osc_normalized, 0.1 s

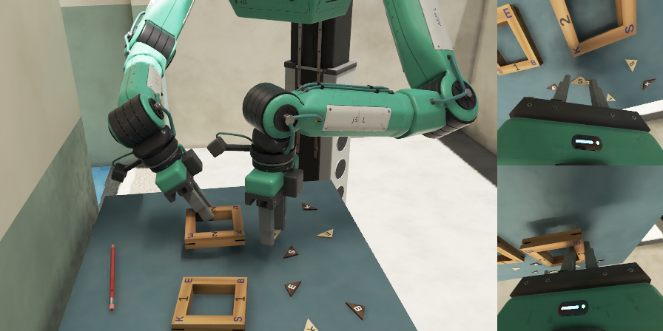R 566 182 45, -35 35 -87, -72 -70 1, 17. L 558 329 56, 0 1 -100, -97 -24 0, 39. Camera 1088 721 492, -69 -58 -43, -63 78 -3

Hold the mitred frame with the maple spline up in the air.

[0.003, 0.000, 0.038, 0.000, 0.000, 0.000, 1.00, -0.077, -0.011, 0.026, 0.001, -0.003, -0.182, 0.43]
